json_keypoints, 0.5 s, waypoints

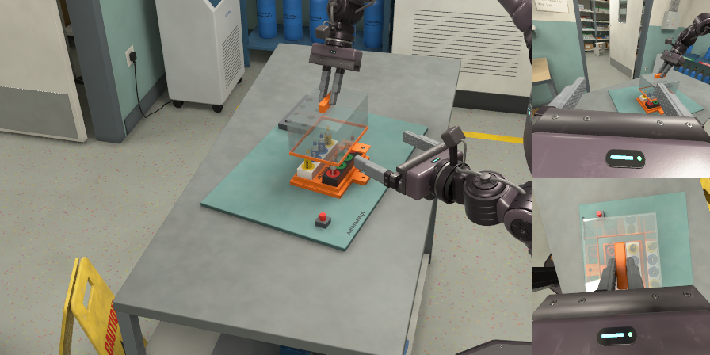R 553 -213 224, 16 48 -86, 93 -37 -3, 16. L 425 220 375, 73 -68 -7, -69 -73 -3, 110. Base. Camera 454 1279 1087, 14 -80 -59, -99 -13 -5
{"right": {"points": [534.4, -269.8, 328.1, 536.8, -206.1, 224.9, 570.1, -219.2, 223.8]}, "left": {"points": [337.4, 301.9, 383.9, 379.9, 172.7, 373.6, 469.2, 267.1, 377.0]}, "base": [0.0, 0.0, 0.000]}

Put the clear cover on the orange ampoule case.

{"right": {"points": [533.9, -268.9, 271.3, 538.8, -206.9, 167.5, 567.4, -218.2, 166.7]}, "left": {"points": [337.5, 302.0, 384.0, 380.0, 172.7, 373.6, 469.3, 267.2, 377.0]}, "base": [-0.1, 0.0, 0.000]}
